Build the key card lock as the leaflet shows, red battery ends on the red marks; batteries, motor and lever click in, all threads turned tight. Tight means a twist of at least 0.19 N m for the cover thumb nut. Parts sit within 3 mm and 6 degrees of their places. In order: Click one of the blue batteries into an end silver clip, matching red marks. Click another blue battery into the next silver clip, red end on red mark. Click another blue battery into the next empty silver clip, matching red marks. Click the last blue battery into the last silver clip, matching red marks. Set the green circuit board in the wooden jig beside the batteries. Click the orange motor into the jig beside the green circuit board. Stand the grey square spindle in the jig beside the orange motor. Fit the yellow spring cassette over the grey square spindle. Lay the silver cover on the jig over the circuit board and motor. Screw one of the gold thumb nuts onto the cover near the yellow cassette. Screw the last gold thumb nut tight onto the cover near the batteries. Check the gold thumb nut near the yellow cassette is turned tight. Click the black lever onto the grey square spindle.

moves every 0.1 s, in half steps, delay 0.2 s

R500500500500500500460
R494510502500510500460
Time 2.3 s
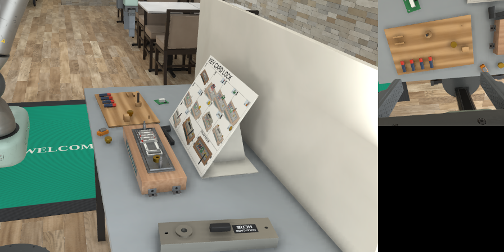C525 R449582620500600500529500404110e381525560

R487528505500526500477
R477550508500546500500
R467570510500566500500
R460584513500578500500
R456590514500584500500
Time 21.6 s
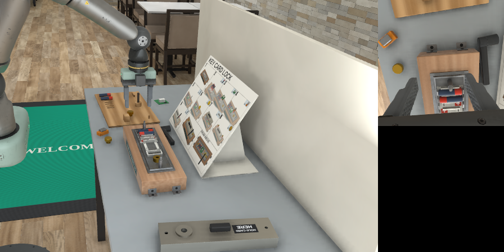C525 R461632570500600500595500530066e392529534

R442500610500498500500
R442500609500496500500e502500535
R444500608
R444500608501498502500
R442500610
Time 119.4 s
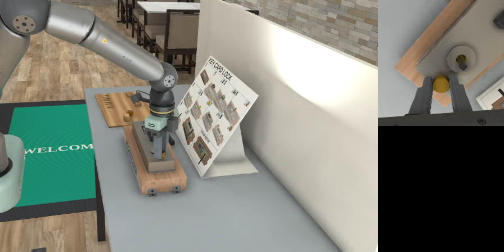C525 R489641497501600501542499591023e418538460

R500502500
R501500502
hold
R501502502
R501504502500498500500
R501506502
R498506501
hold
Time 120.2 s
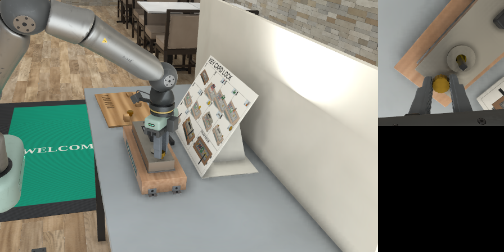C525 R489641497501600500542499591023e419538460

R498504501
R494504502
R492504501
hold
R490506502
hold
R492504501
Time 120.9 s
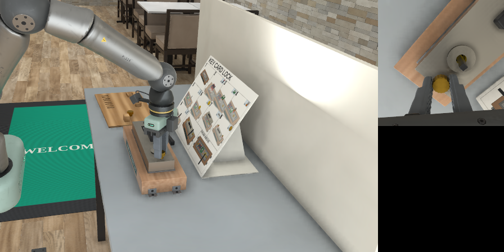C525 R489641497503600500542499591023e418537460

R496504501
R498506501
R502506499501502504500
R504504501
hold
hold
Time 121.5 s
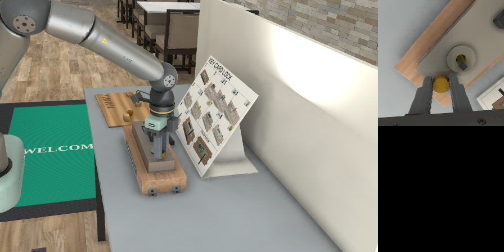C525 R489641497500600501543499590023e419538460

R502506499
R500504500
hold
R501504502
R501504504
R498504505
R498506507
R499504509
R498504511
R498504513500498500500
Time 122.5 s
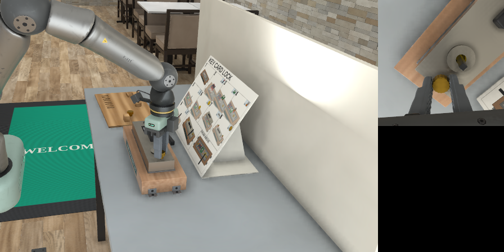C525 R489641497501600500543500590023e419538460

R498504511
R498504507
R499504504500500500500
R499504503
R498502501
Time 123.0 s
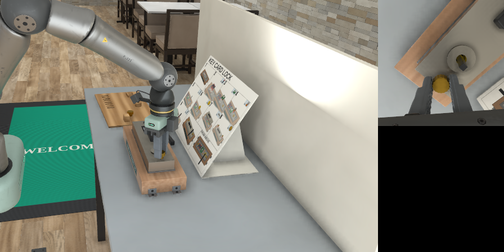C525 R489641497501600499542500591023e419538461

R497498499
R499498496
R499500496
R499502496
R499504496
R499506496
hold
R499506498
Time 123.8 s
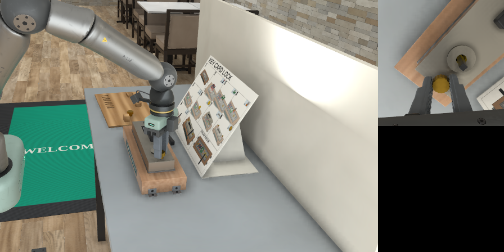C525 R489641497501600499542500591023e418538461

hold
R501506497
R502504499
R504504501
R504504501500502500500
R507504502
R511504502
hold
R510504503
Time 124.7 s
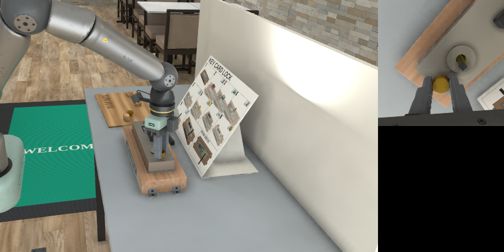C525 R489641497500600499543501590023e419538461

R505504502
R503504501
R497504499
R496504499
R493504498
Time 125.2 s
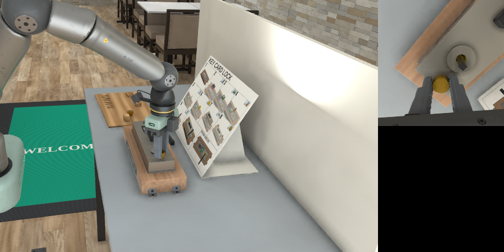C525 R489641497501600499543501590023e419538461

hold
R496504499
R497502499
R500500500
R502498499501502502500
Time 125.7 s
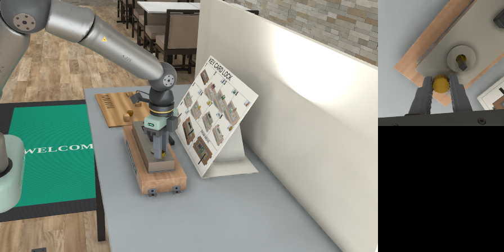C525 R489641497502600499543500590023e418538461

R503498501
R503500501
R503502501
R503504501
R503506501
R502506499500498500500
R500504500
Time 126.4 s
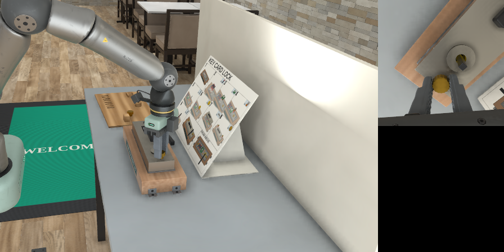C525 R489641497501600499544500590023e419538461

R502504499
R504504499
hold
R506504498
R507504495
R509504495
R510504492
R508504493
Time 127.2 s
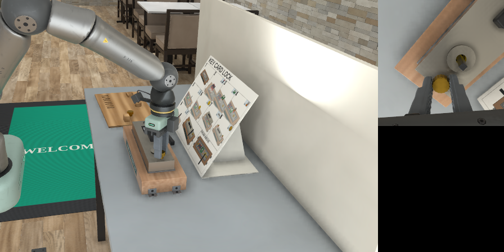C525 R489641497500600500543500590023e419538460

R505504496
R501504497
R499504498
R497504499499502498500
R496504499
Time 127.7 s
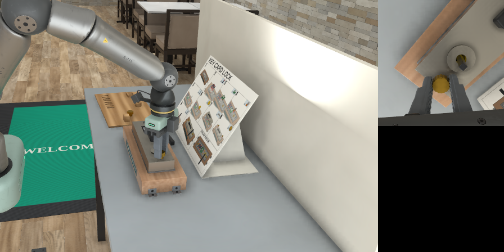C525 R489641497501600500543500590023e419538460

R496504501
hold
R497506503501498502500
R498504501
R497504499
hold
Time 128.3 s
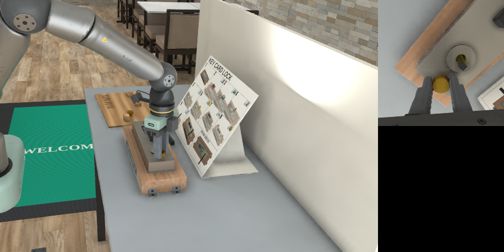C525 R489641497501600499544500590023e418538461

R497506497
R496504495
R495504493
R497506491
R493506488
R494504489
R495504491
R498506494
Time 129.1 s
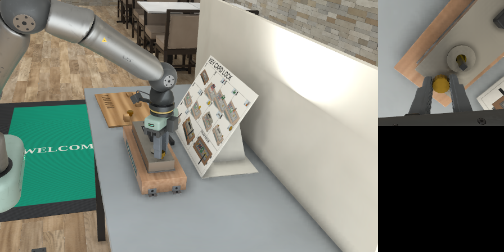C525 R489641497502600500543499590023e418538460

R501506497
R502506499
R503506501
R503504501
hold
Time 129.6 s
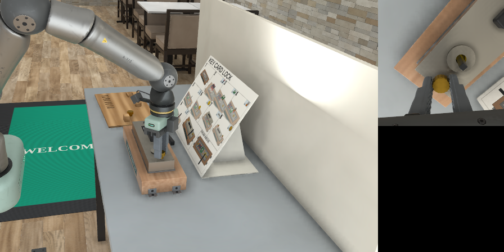C525 R489641497501600500543499590023e419538460

R501504502
hold
R498504501
hold
hold
hold
R497504499
hold
hold
R500500500500500500500
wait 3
R498504501498548501500
R498506501498596501500
R497506499500610500500
